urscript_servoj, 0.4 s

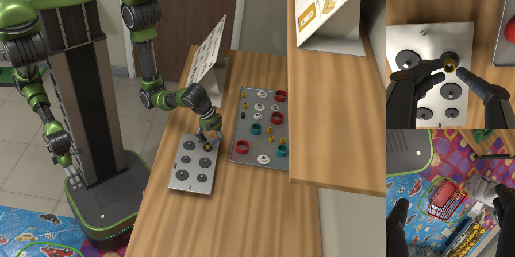R joints 1 -46 126 0 -100 -1, 174 -220 687, 34 0 -94, 94 0 34, 126, tips 0 -75 146, 12 74 147, -12 74 147. L joints 2 3 128 -22 -96 -154, 474 283 902, 0 0 -100, 79 61 0, 16, tips 0 17 146, 12 -18 147, -12 -15 146. Torso joints 560. Base. Camera 1244 -374 2012, -56 42 -72, 57 82 3
servoj([0.0248, -0.8058, 2.2033, -0.0065, -1.7482, -0.0252]) # right
rq_move(0) # right
set_thumb([0.000, -0.075, 0.146]) # right
set_index([0.012, 0.074, 0.147]) # right
set_middle([-0.012, 0.074, 0.147]) # right
servoj([0.0395, 0.0547, 2.2274, -0.3908, -1.6759, -2.6888]) # left
rq_move(222) # left
set_thumb([0.000, 0.017, 0.146]) # left
set_index([0.012, -0.018, 0.147]) # left
set_middle([-0.012, -0.015, 0.146]) # left
set_torso([0.560])
set_base([0.000, 0.000, 0.0000])

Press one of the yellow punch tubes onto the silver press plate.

servoj([0.0408, 0.0540, 2.2304, -0.3904, -1.6769, -2.6902]) # left
rq_move(254) # left
set_thumb([0.000, 0.007, 0.146]) # left
set_index([0.012, -0.009, 0.147]) # left
set_middle([-0.012, -0.007, 0.147]) # left
set_base([0.000, 0.000, -0.0002])
